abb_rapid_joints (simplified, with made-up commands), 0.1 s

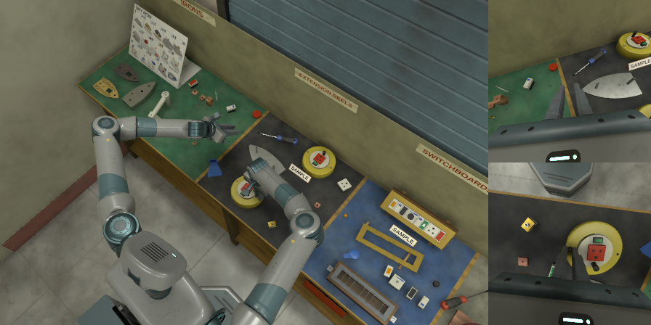R joints 86 -7 -109 72 -88 70 -102, 583 158 55, 0 1 -100, -3 100 1, 12. L joints 82 68 -103 103 -135 35 53, 718 442 132, 70 -9 -71, -12 -99 0, 24. Torso joints 772. Camera 105 -362 1657, 30 38 -88, 71 -70 -6
T_ROB_R: MoveAbsJ [85.6,-7.2,-109.0,71.9,-88.3,70.3,-102.2], v10, fine, tool0;
T_ROB_R: g_MoveTo 12.2;
T_ROB_L: MoveAbsJ [81.7,67.9,-102.6,102.6,-134.5,35.4,52.8], v10, fine, tool0;
T_ROB_L: g_MoveTo 23.8;
Set_torso [772.2];

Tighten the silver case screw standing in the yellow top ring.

T_ROB_R: MoveAbsJ [85.6,-7.3,-109.0,71.8,-88.2,70.4,-102.2], v10, fine, tool0;
T_ROB_R: g_MoveTo 0.2;
